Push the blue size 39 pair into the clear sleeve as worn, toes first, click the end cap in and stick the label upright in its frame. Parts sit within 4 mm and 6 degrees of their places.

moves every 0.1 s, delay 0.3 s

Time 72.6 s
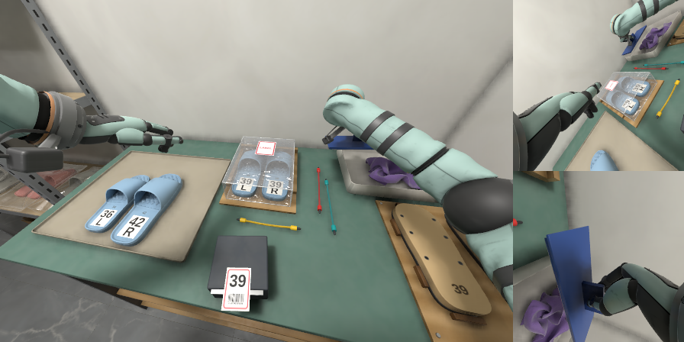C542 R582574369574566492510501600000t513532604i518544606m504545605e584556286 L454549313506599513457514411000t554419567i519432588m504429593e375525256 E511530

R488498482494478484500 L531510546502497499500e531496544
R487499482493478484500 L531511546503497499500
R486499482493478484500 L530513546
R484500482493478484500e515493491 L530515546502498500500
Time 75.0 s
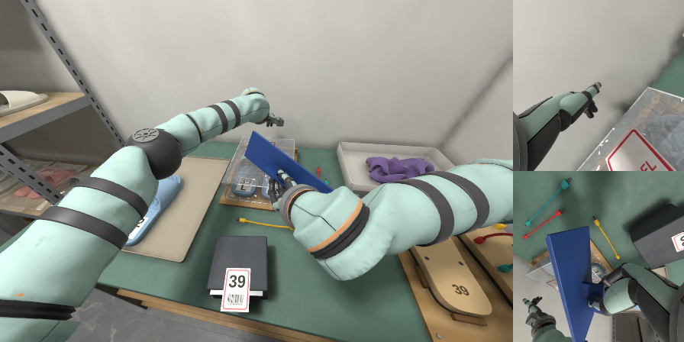C542 R509568318485496599468595499000t513532604i518544606m503545605e591544283 L509585401505598520473520406000t554419567i519432588m504429593e453545312 E511530

R488538509503485490500
R491531507502488492500
R494521506502492494500
R497513504501495497500
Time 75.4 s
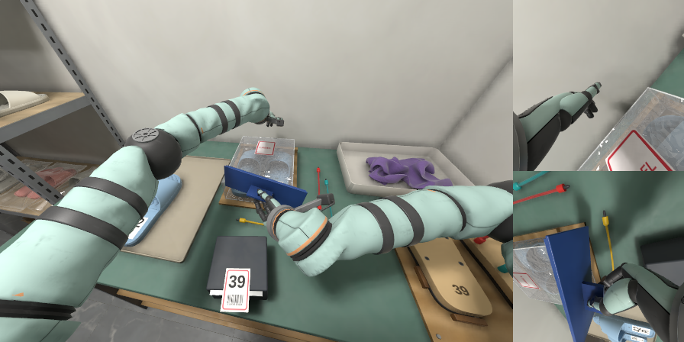C542 R499587322456497590490599498000t513532604i518544606m503545605e589556284 L509585401505598520473520406000t554419567i519432588m504429593e453545312 E511530

R499506501
hold
R500498499500500499500
hold
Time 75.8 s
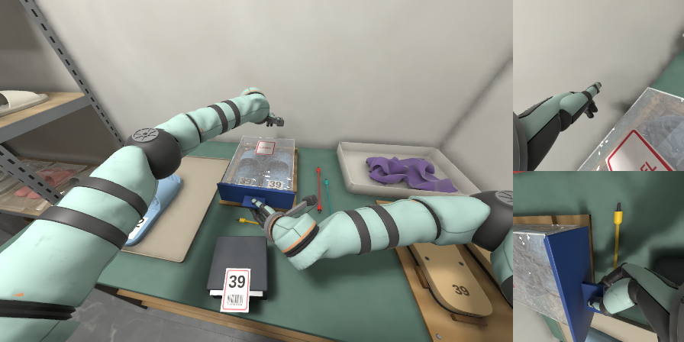C542 R496598324444500583499600500000t513532604i518544606m503545605e588560284 L509585401505598520473520406000t554419567i519432588m504429593e453545312 E511530

hold
hold
hold
R499498499 L500498497
